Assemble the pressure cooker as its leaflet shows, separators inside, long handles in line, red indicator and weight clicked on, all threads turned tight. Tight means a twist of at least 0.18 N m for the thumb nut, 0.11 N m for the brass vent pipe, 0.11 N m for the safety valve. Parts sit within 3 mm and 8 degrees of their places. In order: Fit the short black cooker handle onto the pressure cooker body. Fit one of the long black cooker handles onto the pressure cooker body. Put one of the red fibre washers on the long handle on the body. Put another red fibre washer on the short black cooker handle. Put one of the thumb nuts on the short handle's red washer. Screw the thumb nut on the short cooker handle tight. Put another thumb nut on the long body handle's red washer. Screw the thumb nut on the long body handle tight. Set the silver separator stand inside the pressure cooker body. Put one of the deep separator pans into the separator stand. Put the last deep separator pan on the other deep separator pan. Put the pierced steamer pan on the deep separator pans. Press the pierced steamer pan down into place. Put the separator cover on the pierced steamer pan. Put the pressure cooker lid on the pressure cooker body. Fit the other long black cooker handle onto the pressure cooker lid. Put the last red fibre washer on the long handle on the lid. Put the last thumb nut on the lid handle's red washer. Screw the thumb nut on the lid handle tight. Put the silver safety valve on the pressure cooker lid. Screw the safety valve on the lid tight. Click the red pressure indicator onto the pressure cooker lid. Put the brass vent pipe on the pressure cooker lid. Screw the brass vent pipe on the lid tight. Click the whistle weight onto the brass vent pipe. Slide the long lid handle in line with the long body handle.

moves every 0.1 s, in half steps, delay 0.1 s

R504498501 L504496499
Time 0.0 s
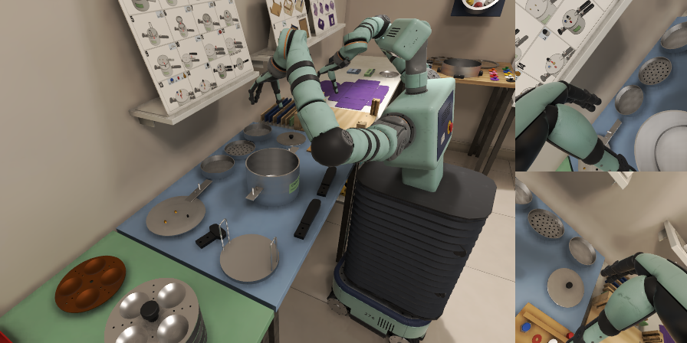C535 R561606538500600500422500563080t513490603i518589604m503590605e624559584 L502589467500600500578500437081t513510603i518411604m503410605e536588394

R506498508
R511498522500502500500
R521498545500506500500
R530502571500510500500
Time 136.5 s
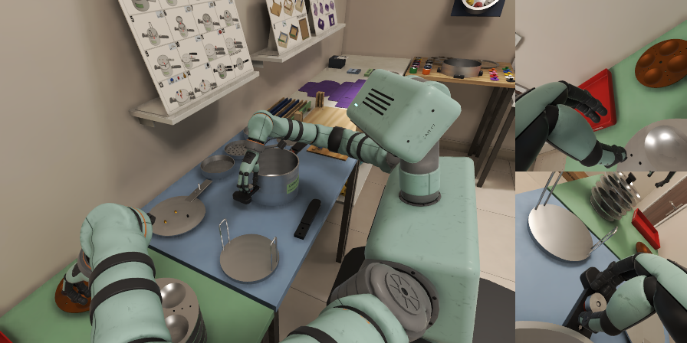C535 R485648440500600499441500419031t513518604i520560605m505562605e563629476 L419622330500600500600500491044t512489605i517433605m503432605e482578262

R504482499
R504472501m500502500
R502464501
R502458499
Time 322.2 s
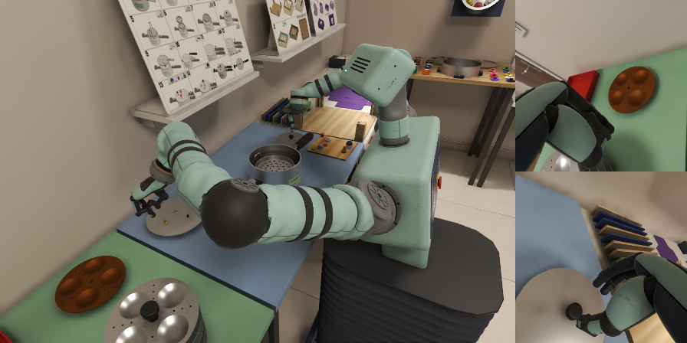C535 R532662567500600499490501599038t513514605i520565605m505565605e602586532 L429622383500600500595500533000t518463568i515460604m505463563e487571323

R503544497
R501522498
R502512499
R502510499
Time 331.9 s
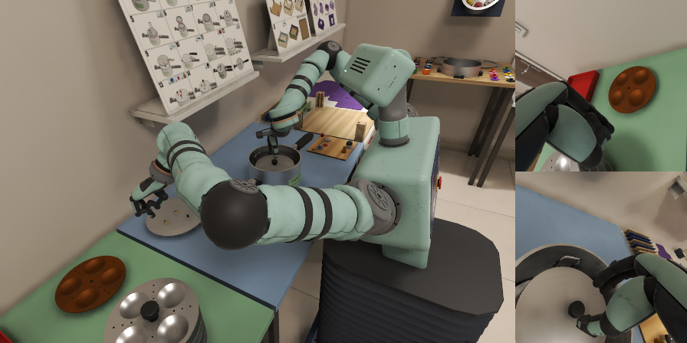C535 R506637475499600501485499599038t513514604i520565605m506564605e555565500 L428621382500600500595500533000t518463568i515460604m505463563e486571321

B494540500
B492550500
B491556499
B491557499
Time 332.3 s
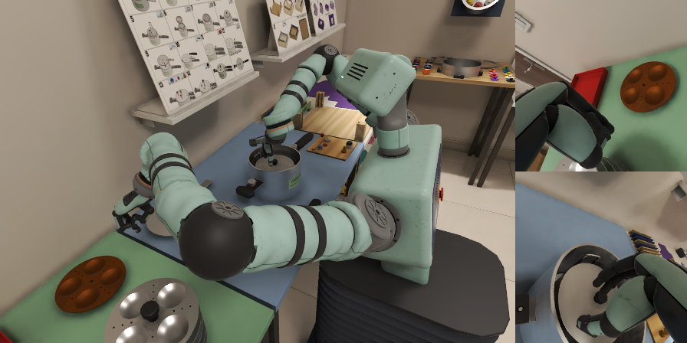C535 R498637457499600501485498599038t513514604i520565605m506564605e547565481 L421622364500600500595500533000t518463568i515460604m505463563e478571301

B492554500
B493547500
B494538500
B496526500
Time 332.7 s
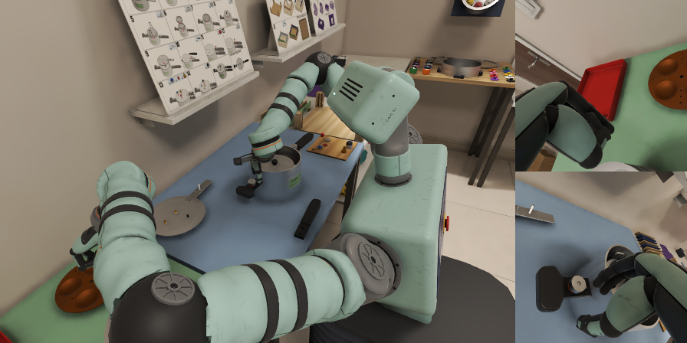C535 R490637436499600502485498599038t513514604i520565605m506564605e539565462 L412622342500600500595500532000t518463568i515460604m505463563e469571283

B498512500
hold
hold
hold
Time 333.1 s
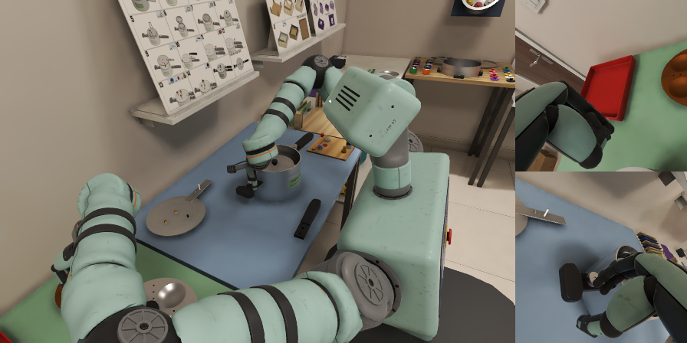C535 R488637432499600501485499599038t513514604i520565605m506564605e538565459 L410622339500600500595500532000t518463568i515460604m505463563e468571280

hold
hold
hold
hold
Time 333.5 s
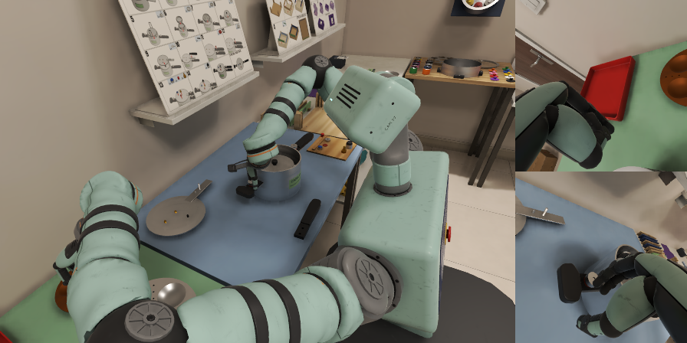C535 R488637431499600502485498599038t513514604i520565605m506564605e538565458 L410622338500600500595500532000t518463568i515460604m505463563e468571279

hold
Lt500500501i500498501
Lt499501513i499487503m500500507
Lt497514531i500470504m499492525
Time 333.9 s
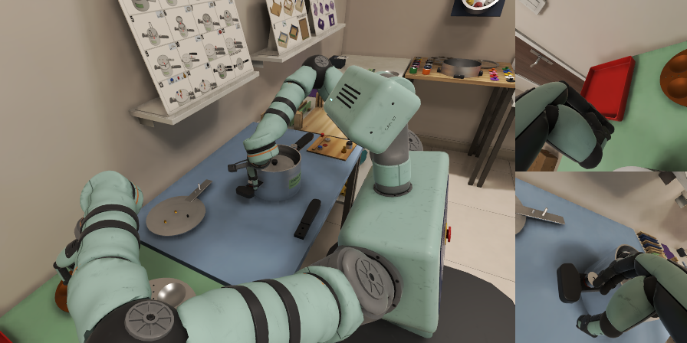C535 R488637432499600501485499599038t513514604i520565605m506564605e538565459 L410622339500600500595500532000t518463568i514459605m505463563e468571279

Lt495538535i501461501m498468539
Lt496543525i503462498m499455536
Lt497536509i504474496m499456520
Lt499520499m500474504
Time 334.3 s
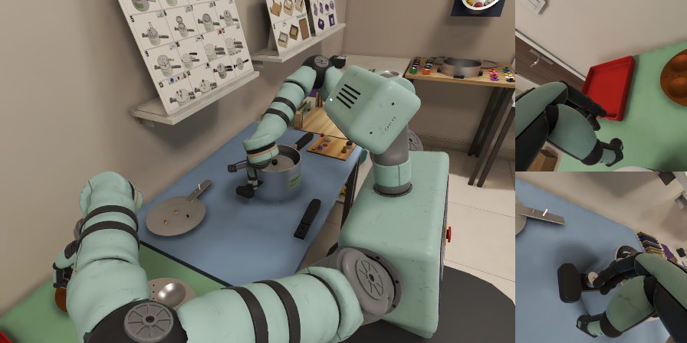C535 R488637432499600501485498599038t513514604i520565605m506564605e538565459 L410622338500600500595500532059t513498605i516421607m503431604e468571279

Lm500486499
hold
hold
Ri500501500
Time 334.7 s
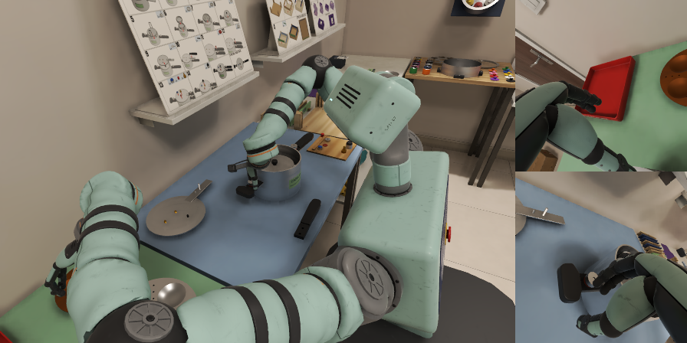C535 R488637432499600501485498599038t513514604i520565605m506564605e538565459 L410622338500600500595500532081t513510603i518411604m503411605e468571279

Rt500495501i499506502m500504501
Rt500487501i499514501m499511501
Rt500480500i498521500m498520501
Rt500480498i498516498m498521499
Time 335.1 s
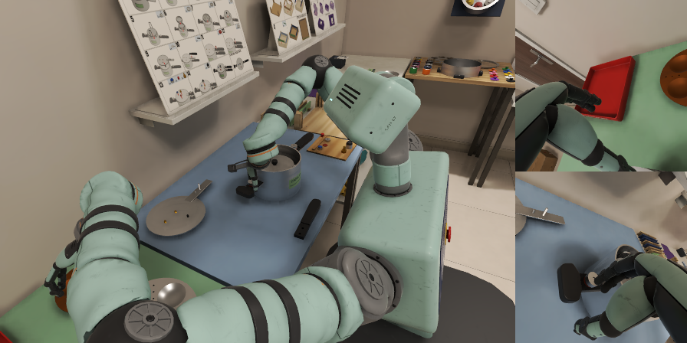C535 R488637432499600501485498599060t513503606i519577607m505574606e538565459 L410622338500600500595500532081t513510603i518411604m503411605e468571279

Ri498512498m498516499
Rm499508499
Ri500503499
hold
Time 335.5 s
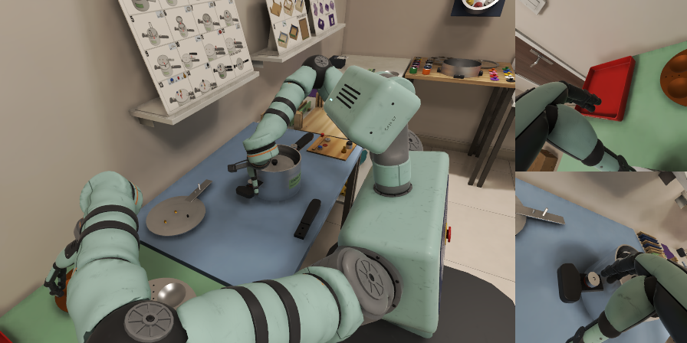C535 R488637432499600501485498599080t513490603i518589604m503590605e538565459 L410622338500600500595500532081t513510603i518411604m503411605e468571279

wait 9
R499498502t500502501i500498501 L503496503t500497501i500501500m500501500
R490498508500494500500t500511501i500490501m500494499 L502496515500504500500t500491501i500506501m500506500
R477498514500488500500t500516501i500484501m500488500 L501496534500508500500i500511501m500512500
R455502529500478500500t500512501m500488500 L501496563500512500500i500507500m500512500
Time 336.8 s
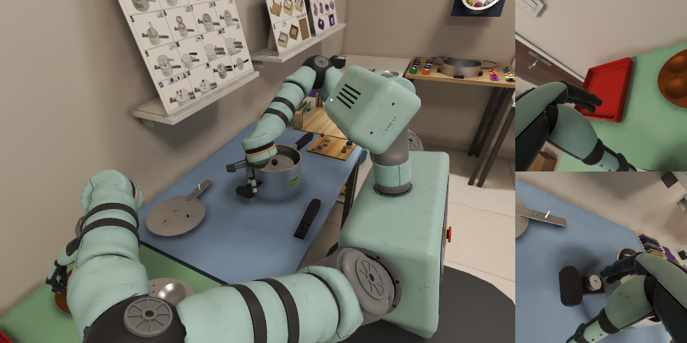C535 R485637433500600501481498598073t512496604i518580606m503584605e538565459 L410622342500600500596500529074t513504605i518417605m503416605e467570282

R435510540499468502500t500508500i500489500m500487500 L499494587499518502500t500495500i500505500m500505500
R425520546498464501500t500503499i500495500m500489500 L500496599499522502500t500499500i499500500
R425528548498462501500t500501498i500495500m500495500 L500498604502524501500t500489501i500507501m500503500
R425532546499462502500t500502499i500499500 L500502604502524501500t500497500i500503500m500503500
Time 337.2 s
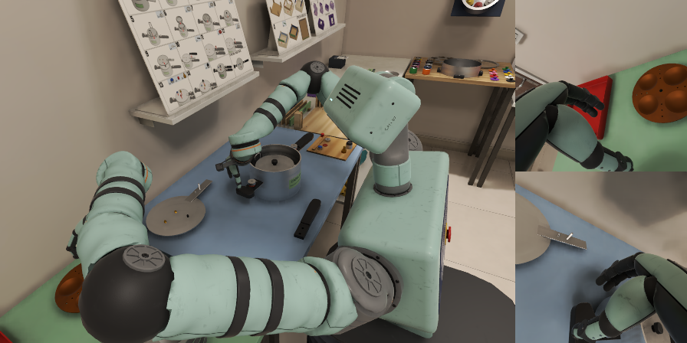C535 R467643444500600500453500588052t512505605i518569605m503571605e536572463 L409622366500600500599500512061t513497605i517424606m503423605e462568297

R425534546501462502500t501507500i500493500m500497500 L500506604501524502500t500490500i500506500
R425536546499460504500t500501500i500499500m500498500 L498512603501524502500t501480498i500513499m500507499
R425536546499460504500t500504500i500498500 L499520601501522502500t500502500i500499500m501500500
R425534546499460502500t500501500i500503500m500499500 L500530599501522502500m500499500
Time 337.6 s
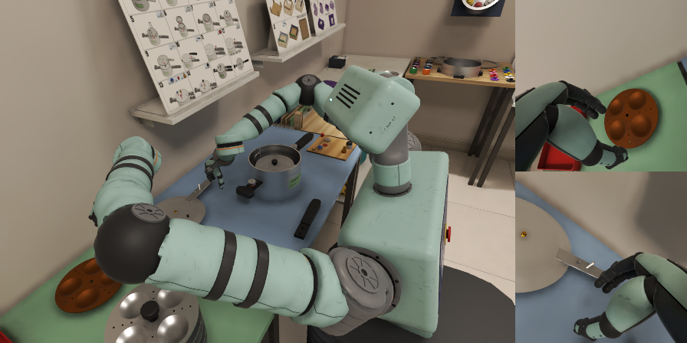C535 R452651452500600500432500573047t513509605i518567605m503569605e533583466 L408625386500600499600500497041t513484604i518433605m503428605e458570315

R423530545499462502500i500502500 L499540595501524502500
R428526544499464504500 L499552587502524501500
R436522538499468504500 L500564577504524501500
R455516529501476502500 L500574566503524503500
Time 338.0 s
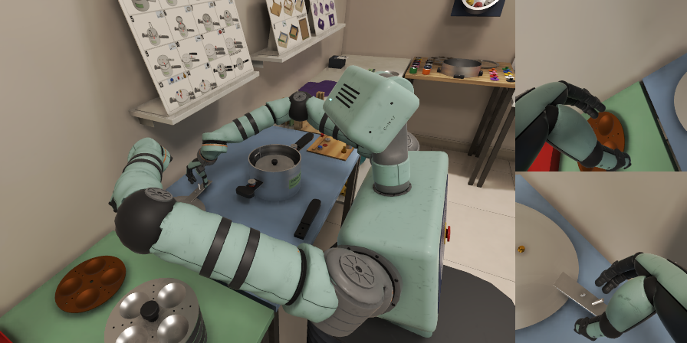C535 R435657462501600499415501552046t513510605i518569605m503569605e527595465 L408637406500600500598500479059t513496605i518425606m503425605e455579330

R472508517501484502500 L500582554501524502500
L501582540501522502500
R500498500 L501578527503520503500
R502496499499500502500 L502558515502514501500
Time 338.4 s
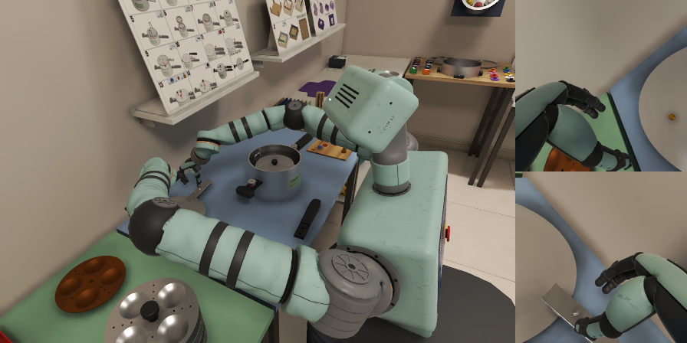C535 R431659464500600500411500546046t513510605i518569605m503569605e525599463 L407656416499600500593501463059t513496605i518425606m503425605e453591338

L502536507502508501500
L499516502
hold
hold
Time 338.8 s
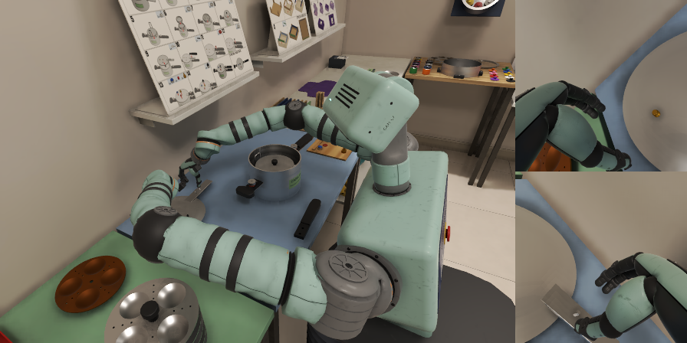C535 R431659464500600500411500546046t513510605i518569605m503569605e525599463 L407661417498600501592502460059t513496605i518425606m503425605e452594339

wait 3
R503498497 L502496494
hold
R503496497
hold
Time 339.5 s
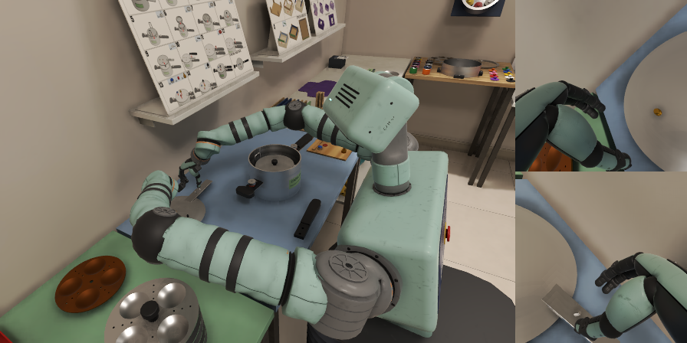C535 R431659464500600500411500546046t513510605i518569605m503569605e525599463 L407661416498600501592502460059t513496605i518425606m503425605e452594338

hold
R504514499 L502514499
R505530497 L503530497
R504536499 L503536497
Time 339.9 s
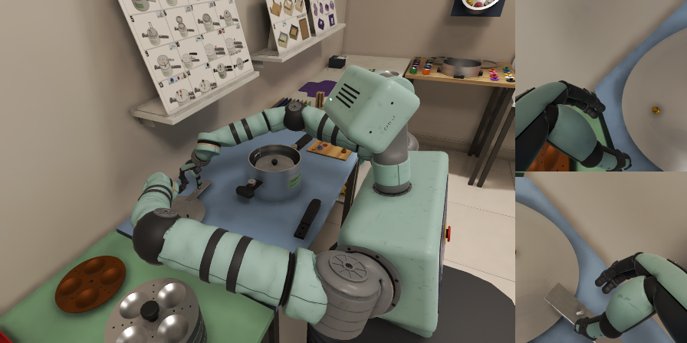C535 R431662464500600500411500546046t513510605i518569605m503569605e525601463 L407665416498600501592502460059t513496605i518425606m503425605e452596338

R502534499 L503534497
R504526499 L505526497
R504514499 L504516499
R505512497 L504512499
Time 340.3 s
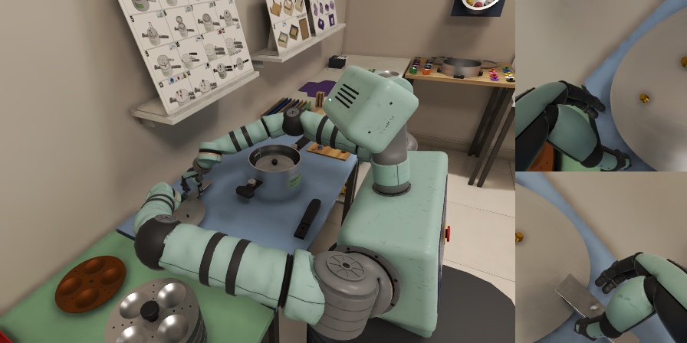C535 R431669464500600500411500546046t513510605i518569605m503569605e524604463 L407671416498600501592502460059t513496605i518425606m503425605e451600339

R503512497 L502510499
L501506498
R502498499
hold
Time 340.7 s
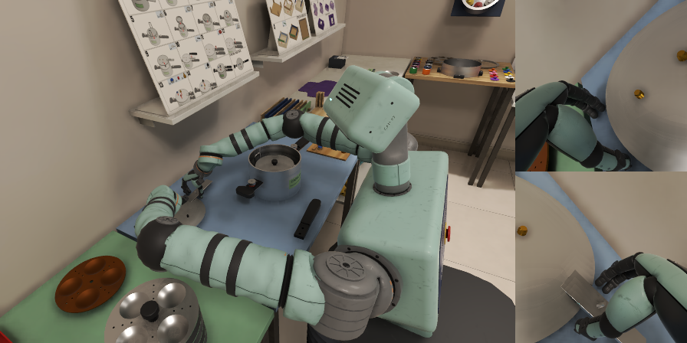C535 R432671464500600500411500546046t513510605i518569605m503569605e524605463 L407673416499600501592502460059t513497605i518425606m503425605e452601340

Rt500503500i500497500m500497500 L502500499
Rt500505500i500495500m500495500
Rm500495500 Lt500500499
Rt500505500i500495500m500495500
Rt500504500i500495500m500495500
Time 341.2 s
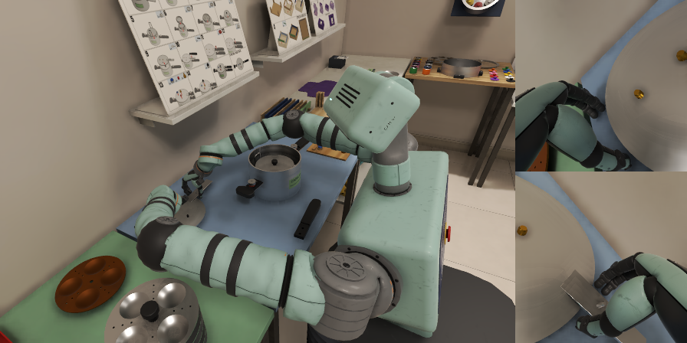C535 R431671464500600500411500546038t513514605i518564605m503564605e524606463 L407673416499600501592501460059t513497604i518425606m503425605e451601340

Rt500504500i500495500m500495500
Rt500504500i500495500m500495500
Rt500504500i500495500m500495500 Lt500500501
Rt500505500i500495500m500495500
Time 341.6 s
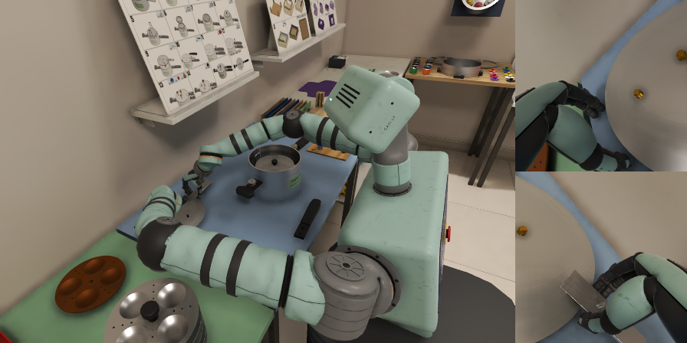C535 R431671464500600500411500546028t513518605i518558605m503558606e524605463 L407673416499600501592501460060t513497604i518425606m503425605e451601340

Rt500504499i500497499m500498499
Rt501513497i500493498m500496498
Rt501521494i499488496m500494497
Rt502522493i499487496m500493497
Rt502522493i499486496m500492497 L505500504
L508500508
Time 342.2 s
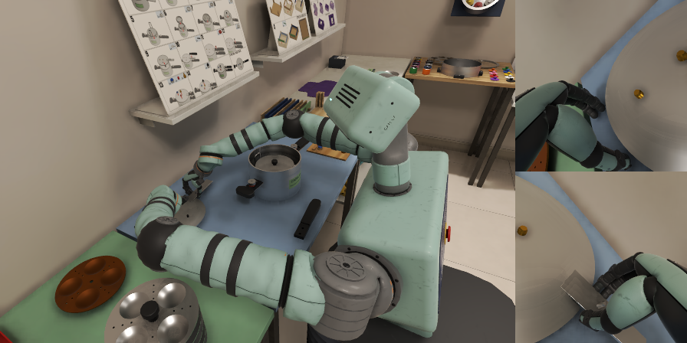C535 R432671464500600500411500546024t513520604i517557605m503558605e524606463 L407673416499600501592501460059t512497605i518425606m503424605e452601340

L509500511t501501500
L509500513
L509500513
L511500513t503500500
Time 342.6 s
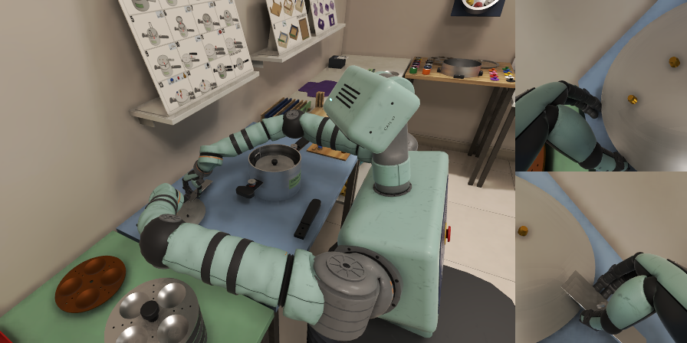C535 R432671464500600500411500546024t512520604i517557605m503557605e524606463 L408673418499600501592501460061t510498604i517424605m503424605e452602342

L511500511t505499500
L511498511
R502494494 L508496508504502499500t507499500
R502490494 L507492506509502496500t507498501
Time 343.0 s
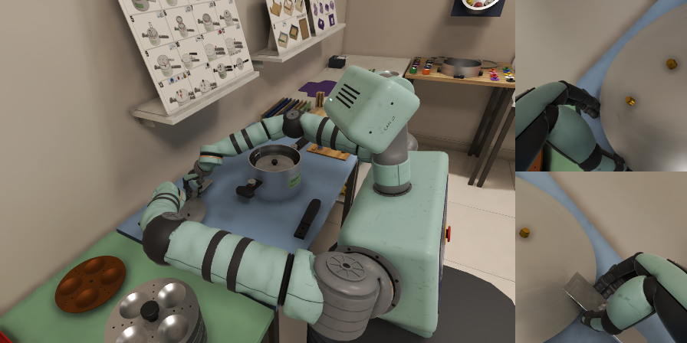C535 R432671465500600500411500546024t511520604i517557605m503557605e524605463 L409673420499600502592501460062t509498604i515423605m503425605e453602343

R502482492 L505484504514502494500t508498501i503502500
R502474492 L506476502519500491500
R503466490 L506468500526500488500t508498501i504502500
R503460490 L506462500529502485500t509497500
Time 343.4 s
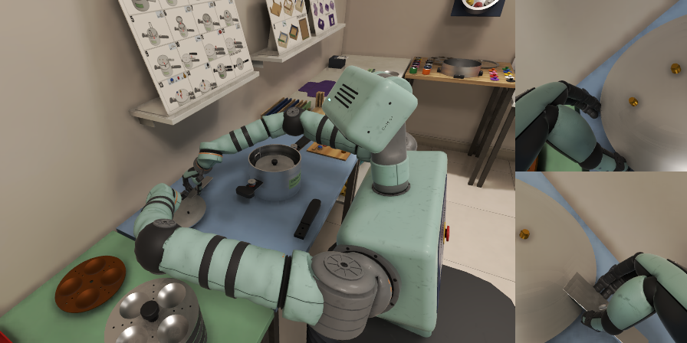C535 R432667465500600500411500546024t511520604i517557605m503558605e525603464 L409670420506599515592501460062t510498604i516423605m503424605e450602336

R501456490 L506458500529502485500i504503500
R501458490 L506458502529500485500t504496500i502504500m500501500
R501462490t506522494 L506462502526500488500t502491501i501508501m500503500
R501466490 L505466504521502491500t502489501
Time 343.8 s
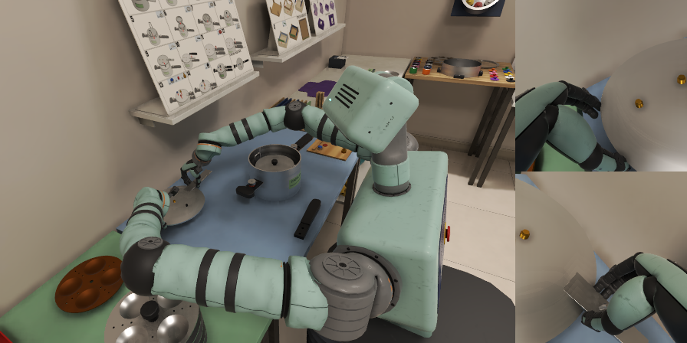C535 R432659465500600500412500547024t510520604i516557605m503557605e526598464 L409662420515593534592499461061t510498604i516423605m503425605e448602327

R502474492 L507476504515502492500t503492501i501506501m500502500
R502482494 L507482504510502494500t504496500i502505500m500499500
Lt504498500i502504500
R502494492 Lt504499500
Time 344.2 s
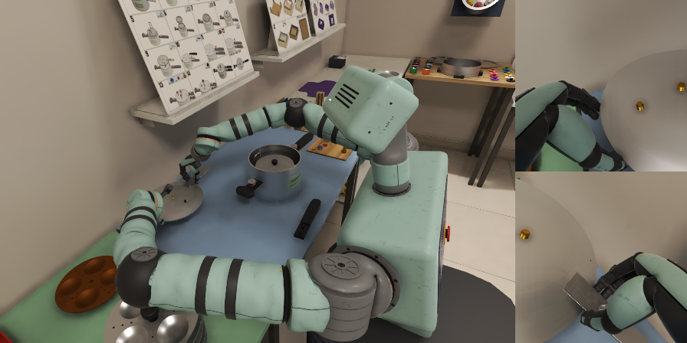C535 R432655465500600500411500546024t511520605i517557605m503557605e526596464 L409659420519589541592499460058t508496604i516423605m503426605e448603324

hold
Lt505499501i502503501
hold
R502494492 L510492503m500499500
R505492491 L512492503t505499500
R507488489 L514488502t504495500i502505500m500501500
R511484489 L517480498t505491500i502508500m500502500
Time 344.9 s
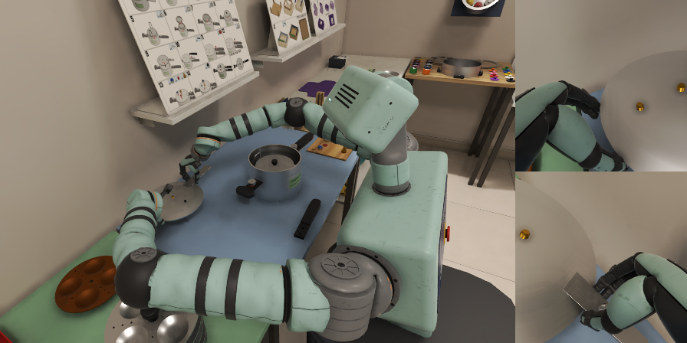C535 R432655464500600500411500546024t511520605i517557605m503557605e526596464 L409659420519589541592499460060t508497604i515423605m503425605e448602323

R516474486 L522472496
R519464483 L524464494t505494501i502506501m500501500
R520456481t506522493m501492498 L527456493t504497501i502504501m500499500
R522452481500498500500 L529450493t505498501i502503501
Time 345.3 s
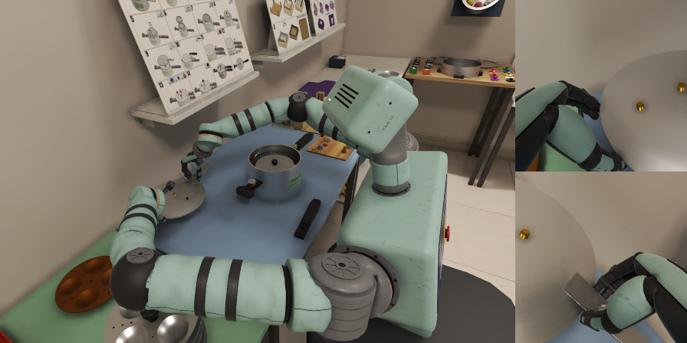C535 R435650463500600500411500546024t511520605i517557605m503557605e530590466 L412653418519589541592499460057t508495604i515423605m503427605e448598319

R522450481 L529448493t505499500
R522450481 L527450493t505499500i502503500m500499500
R519456483 L527454493
R517462484 L524460494t505499500
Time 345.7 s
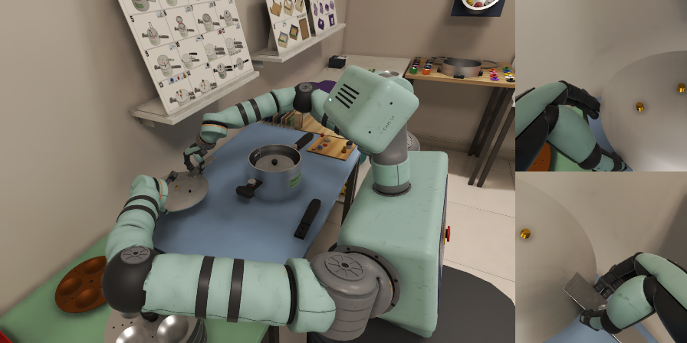C535 R440640460500600500411500546024t513520605i517557605m503557605e534584467 L417644415519589541592499460059t508496604i515423605m503426605e449592315

R514472485 L520472495m500499500
R511480489 L517480498t505500501
R507488489 L514486502i502502501
L510490503
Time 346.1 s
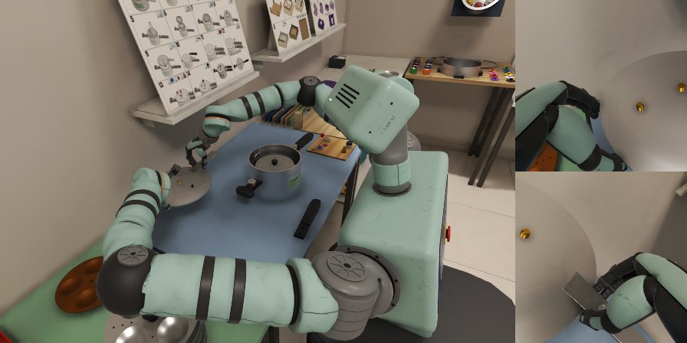C535 R442636458500600500411500546024t513520605i517557605m503558606e535581468 L419639414519589541592499460060t508497604i515423605m503425605e450590313

L508492502
Lt505497500i503503500
Lt505493500i502506500m500502500
Lt505489500i502509500m500503500
Lt505492501i502507501m500502500
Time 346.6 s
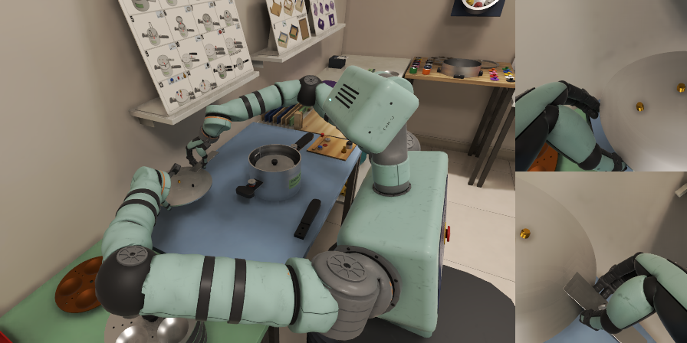C535 R442636458500600500411500546024t513520605i517557605m503558606e535581468 L420639413519589541592498460058t508495604i515423605m503426605e450590313

Lt505496501i502505501 B496494500
Lt505498501i502504501m500499500 B489484500
Lt505499500i502504500 B482474500
R515488500 Lt505499500i502503500m500498500 B476464499
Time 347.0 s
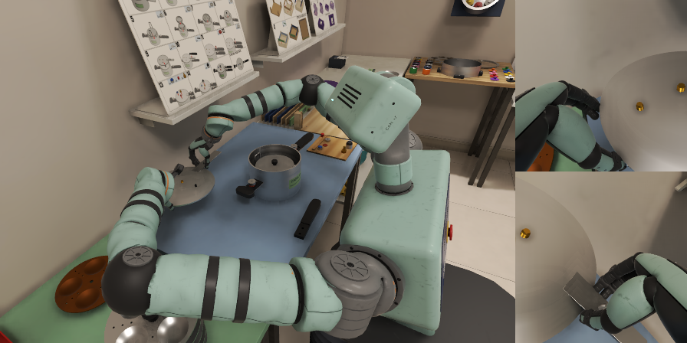C535 R448636461501600500411500546024t513520605i517557605m503558606e543581471 L425640416520589541592498460058t508495604i515423605m503427605e457590316

L518488509t505500500 B471456499
B468452499
B467450499
Lt505500501i503502501 B467451499
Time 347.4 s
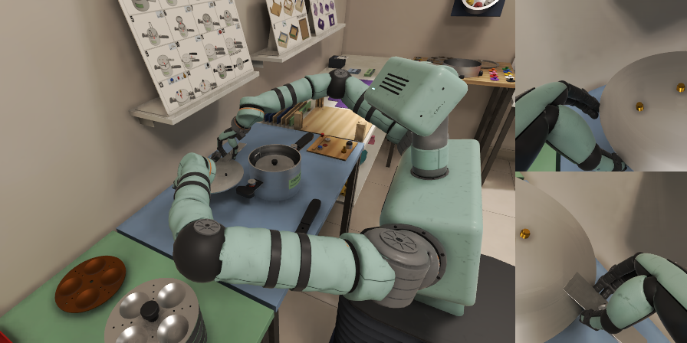C535 R473635473500600500411500546024t513520605i517557605m503558606e566581482 L450639428519589541592499460059t508496604i515423605m503425605e479590327

B469454499
B473460499
B479468499
Lt505496500i502504500m500501500 B485478500
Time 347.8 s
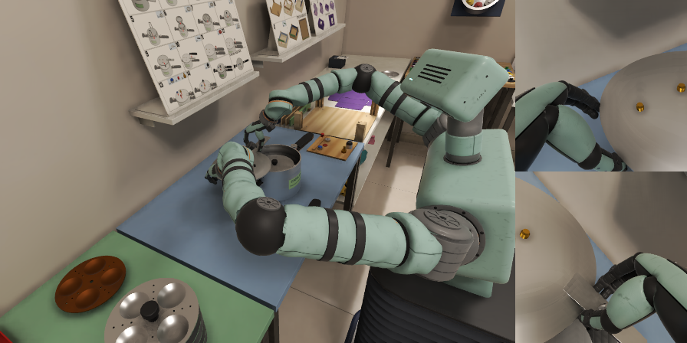C535 R493635482500600500411500547024t513520605i517557605m503558606e585581491 L470638438519589540591499460060t508497604i515423605m503425605e499590337

Lt505492500i502507500m500502500 B493490500
Lt505491500
Lt505494500i502505500m500501500
Lt505497501i502504501m500499500
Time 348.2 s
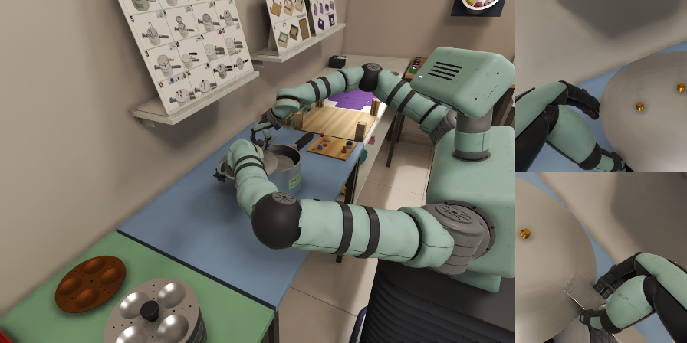C535 R494636483500600500411500547024t513520605i517557605m503558606e588581492 L471640438520589541591498460056t508494604i515423605m503427605e501590338

Lt505499501i502504501
Lt505500501i502503501
hold
Lt505499500m500499500
